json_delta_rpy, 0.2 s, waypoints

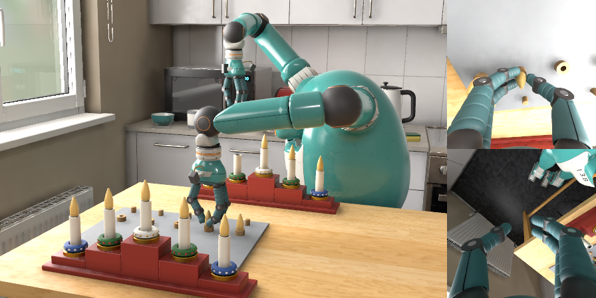R 298 -173 249, -1 -1 -100, -42 91 0, 34, tips 0 -26 146, 12 24 146, -12 25 147. L 456 402 40, 0 0 -100, 79 -61 0, 10, tips 0 16 145, 12 -10 147, -12 -13 147. Base. Camera 611 1651 467, -15 -97 -20, -99 15 1

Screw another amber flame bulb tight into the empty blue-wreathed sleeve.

{"right": {"position": {"x": 0.0, "y": 0.4, "z": -0.1}, "rotation": {"roll": 0.4, "pitch": -0.2, "yaw": 0.5}, "grip": 0.26, "thumb": {"thumb_x": 0.0, "thumb_y": 0.6, "thumb_z": -0.1}, "index": {"index_x": 0.0, "index_y": 0.1, "index_z": -0.1}, "middle": {"middle_x": 0.0, "middle_y": 0.1, "middle_z": -0.1}}, "left": {"position": {"x": -1.6, "y": -10.3, "z": 38.7}, "rotation": {"roll": 0.1, "pitch": 0.0, "yaw": -0.4}, "grip": 0.00, "thumb": {"thumb_x": 0.0, "thumb_y": -6.2, "thumb_z": -1.8}, "index": {"index_x": 0.0, "index_y": 3.6, "index_z": -1.6}, "middle": {"middle_x": 0.0, "middle_y": 3.6, "middle_z": -1.5}}, "base": {"forward": 0.0, "left": 0.2, "turn_left": 0.0}}
